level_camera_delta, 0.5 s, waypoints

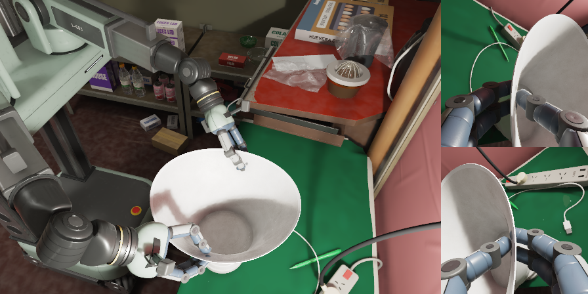R -34 564 263, 75 63 19, -28 58 -77, 0, tips 0 -12 144, 12 3 144, -12 3 144. L 49 563 488, 45 63 -63, -28 -57 -77, 0, tips 0 9 145, 12 -6 146, -12 -4 145. Camera 769, 0 72 69, 100 0 0

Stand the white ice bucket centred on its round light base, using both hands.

R494504489499500500500t500519489i500486493m500488493 L495504491500500500500t500478487i500517491m500515492
